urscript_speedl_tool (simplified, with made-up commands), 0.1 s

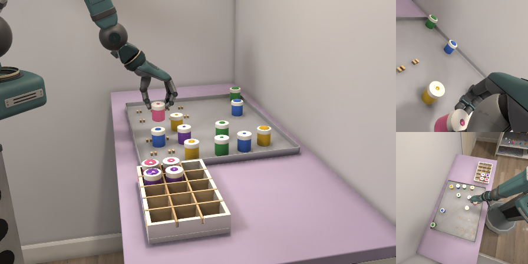R -125 391 1225, 0 100 1, 96 0 27, 33, tips 15 21 124, 21 68 125, 4 70 125. Base. Camera 504, -1 37 93, 100 2 0

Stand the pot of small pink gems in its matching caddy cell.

speedl(in_tool([-0.231, 0.041, -0.030, -0.02, -0.02, 0.52]), a=5)
rq_move(208)
set_thumb([0.000, 0.000, 0.000])
set_index([0.000, 0.000, 0.000])
set_middle([0.000, 0.000, 0.000])
set_base([0.000, 0.000, 0.00])
